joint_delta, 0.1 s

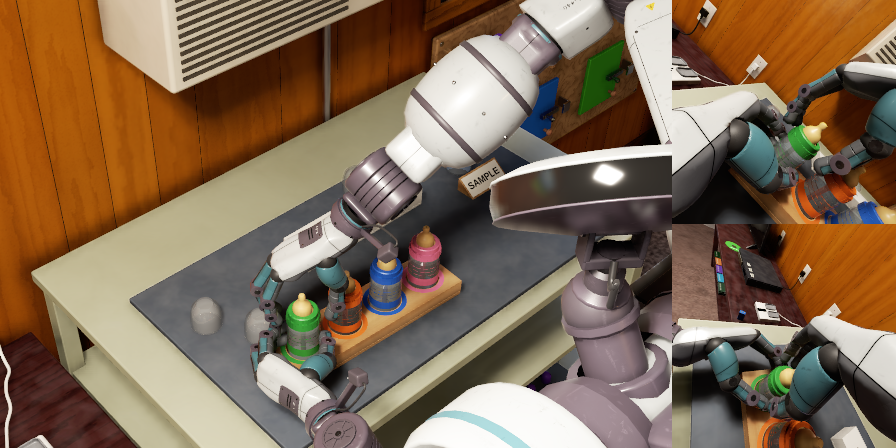R joints 152 34 -139 121 61 -21 54, 637 -27 127, 0 0 -100, 63 78 0, 63, tips 22 16 153, 30 100 155, 5 100 154. L joints 47 37 -57 126 -35 -55 151, 636 -22 74, 59 -78 -22, -80 -60 0, 44, tips 22 -25 153, 30 -89 154, 6 -90 155. Torso joints 388. Base. Camera -217 690 1269, 56 -51 -66, -67 -74 1

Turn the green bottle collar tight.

R531465445479600592375500t500500500i500500500m500500500 L500499500500501499499486t504467491i499522494m500512496 B500500500
